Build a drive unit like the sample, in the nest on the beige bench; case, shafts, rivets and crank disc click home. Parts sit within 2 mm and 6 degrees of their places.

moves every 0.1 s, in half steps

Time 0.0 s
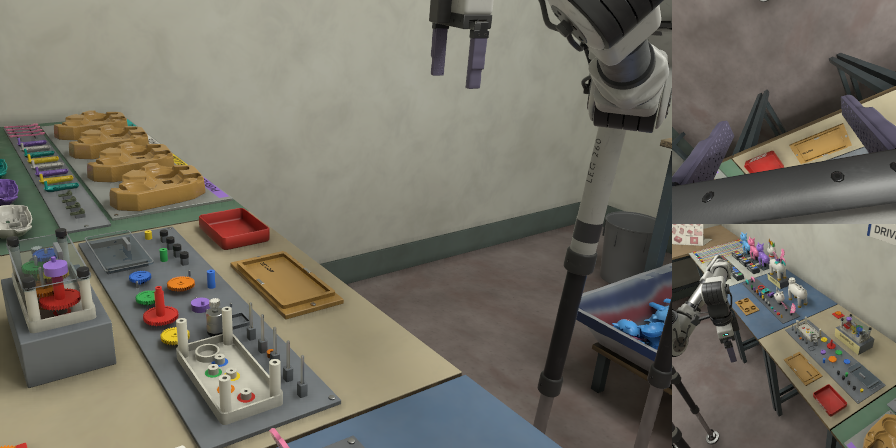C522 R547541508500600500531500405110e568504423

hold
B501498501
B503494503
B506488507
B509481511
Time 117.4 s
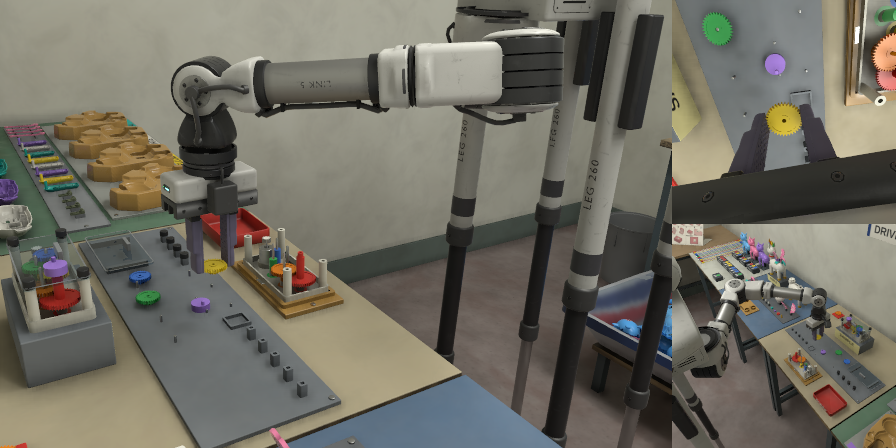C522 R465593444500600499580500560032e553526435

R573494596e554490495
R571500596
R567502594
R563506585
R552508571
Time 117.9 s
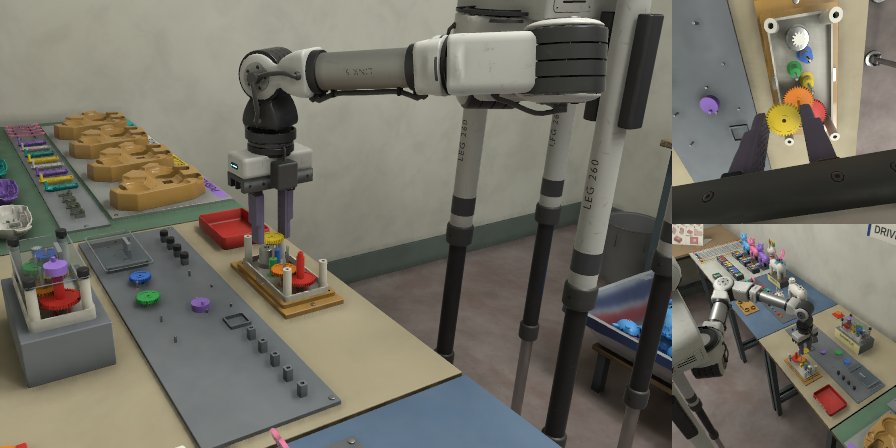C522 R481593466500600499580501560032e564523435

R538512550
R519514529
R509512513
R503508504
hold
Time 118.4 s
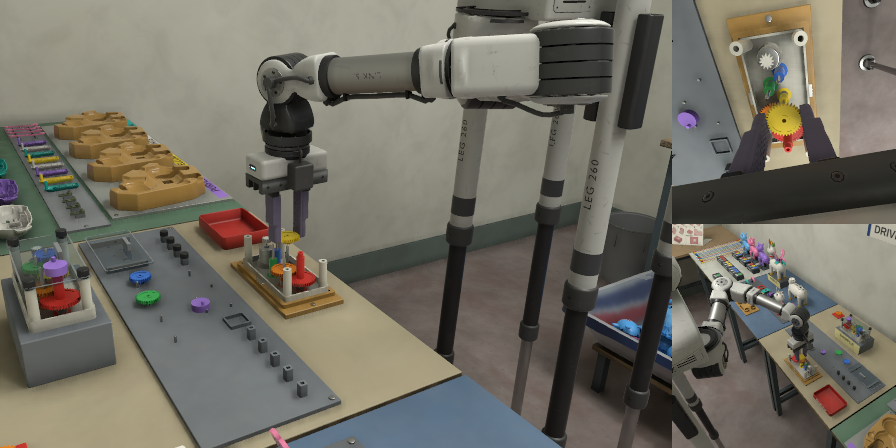C522 R485596472500600499580500560032e566524435

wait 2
R500502500
R500506500
R500510500
R500512500
R500514500
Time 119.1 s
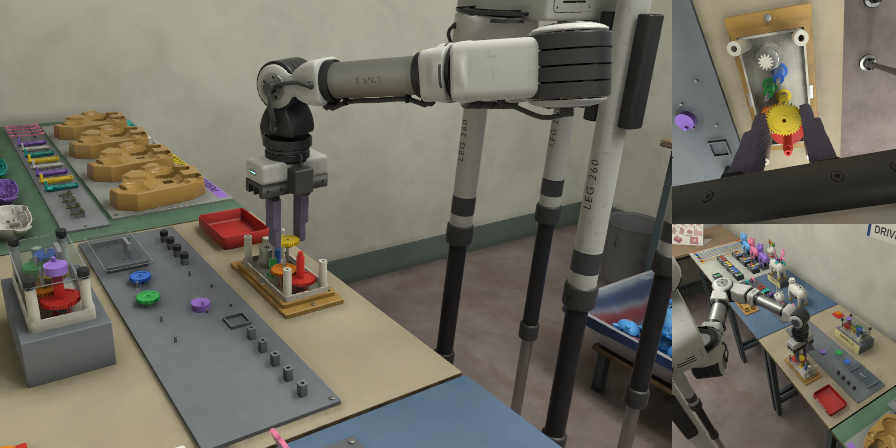C522 R485597472500600499580500560032e566524435

R500518500
R500526500
R500530500
R500526500
R500518500
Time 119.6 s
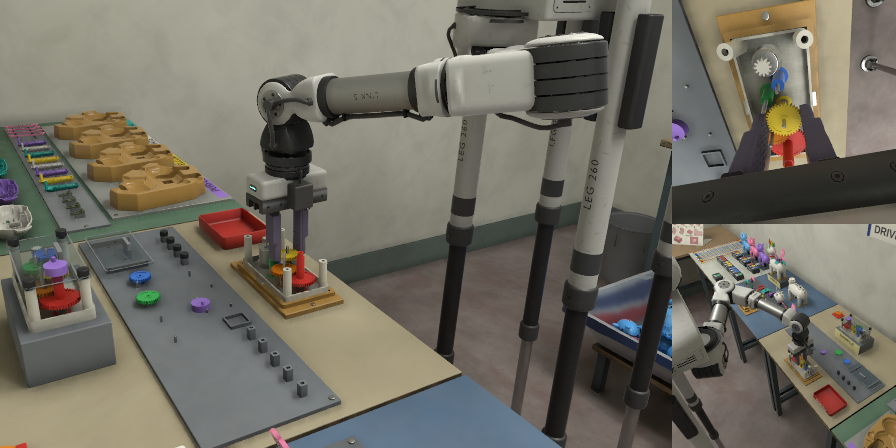C522 R485603472500600499580500560032e565527434

R500510500
R500506500
R500504500
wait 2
R500502500502500501510
R500502500502500501508
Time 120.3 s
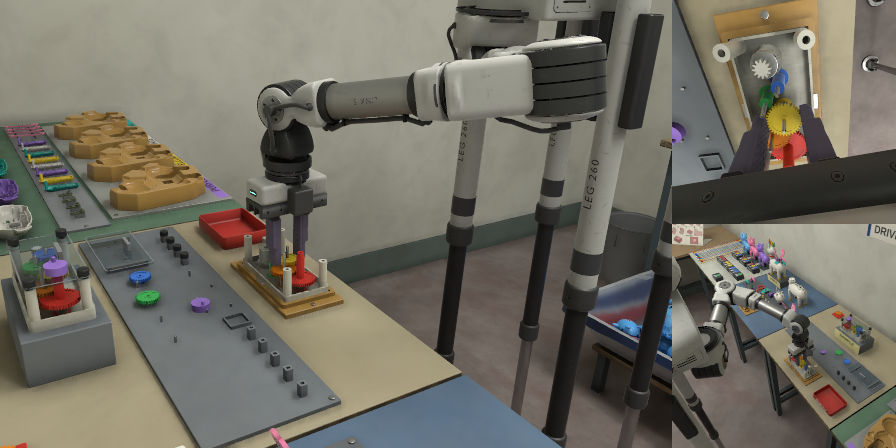C522 R485605472500600499580500560032e565528434

hold
hold
R500494500
R500484500
R498464499
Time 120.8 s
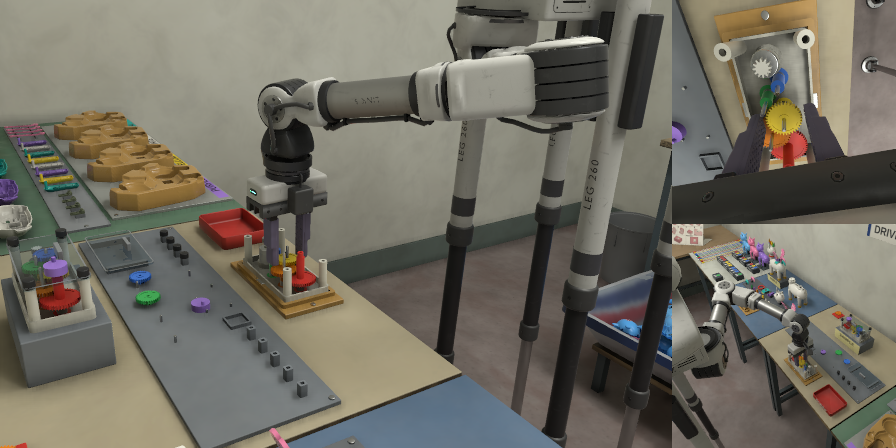C522 R485604472500600500580500560040e565528434

R495440497
R470442488498496499500
R435468474499490497500
R405496462501484498500
R394510456500482500500
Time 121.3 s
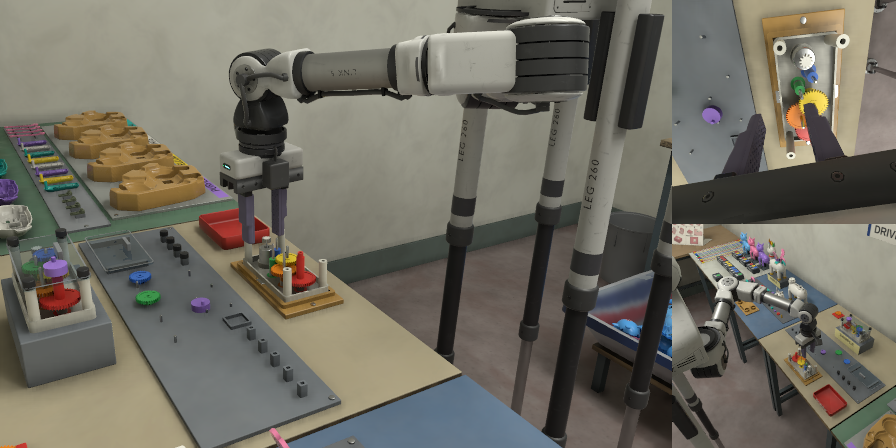C522 R474594467501600500577499564040e557524435

R394512456499484502500
R396514457499484502500
R398516458499484502500
R402518458499484502500
R413518463497486501500
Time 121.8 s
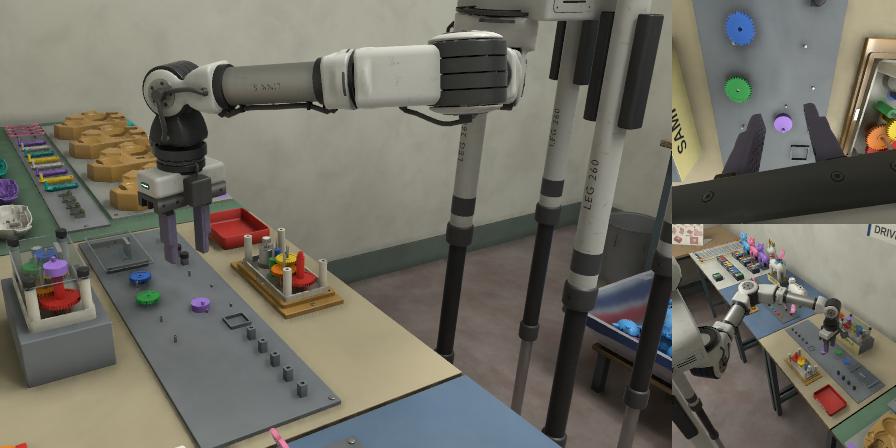C522 R449598456501600500567499575040e536528439

R430518470497490501500
R450518480499492502500
R473516487
R489512495500498500500
R496506498
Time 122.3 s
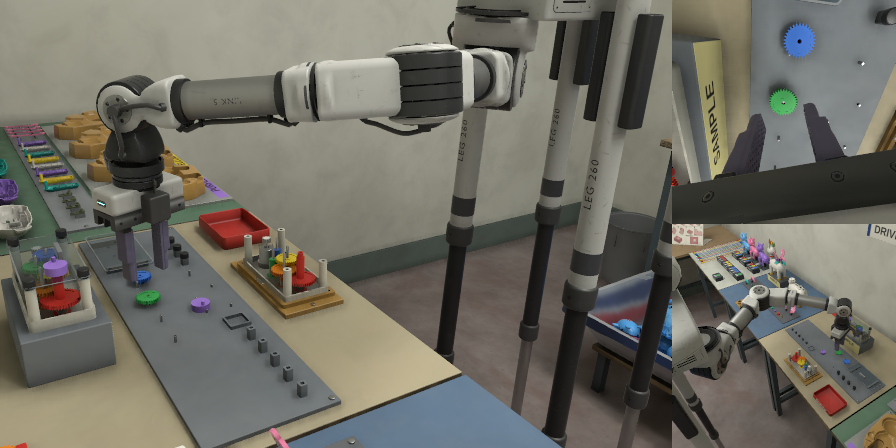C522 R438602452501600500562499578040e527532442

hold
hold
hold
R500512500
R500526500
R500540500
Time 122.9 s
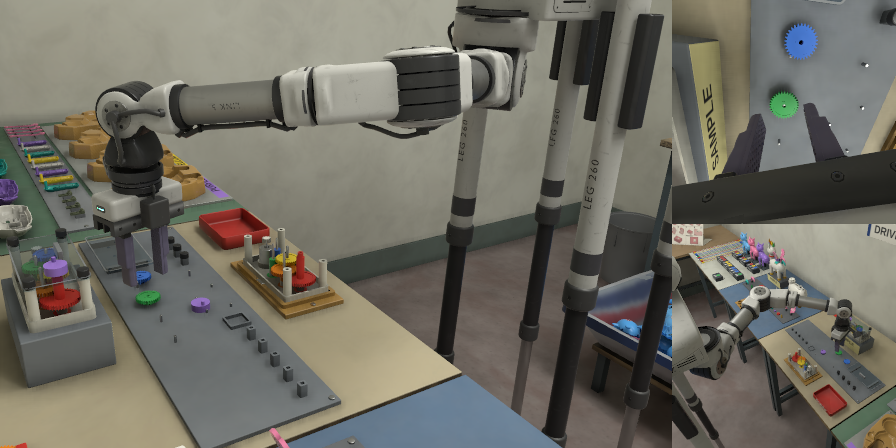C522 R438605452502600500562499578040e526533442

R500542500
R500534500
R500522500
R500510500
hold
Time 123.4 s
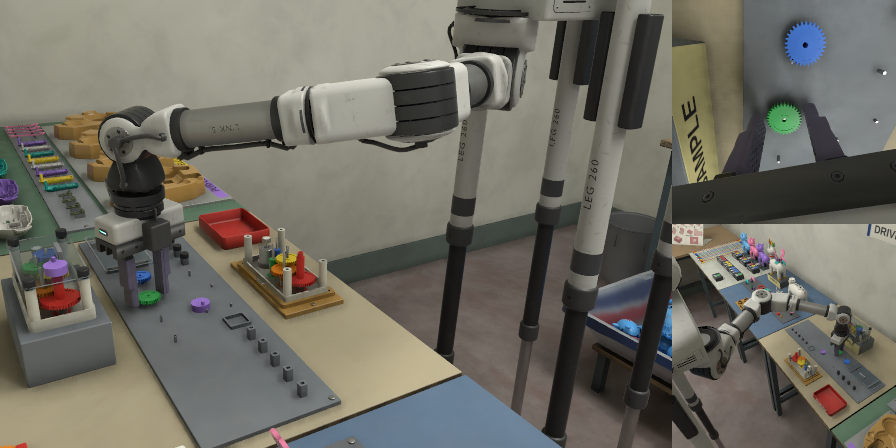C522 R438612452502600500562499578040e526537442

hold
hold
R500500500500500500460
hold
hold
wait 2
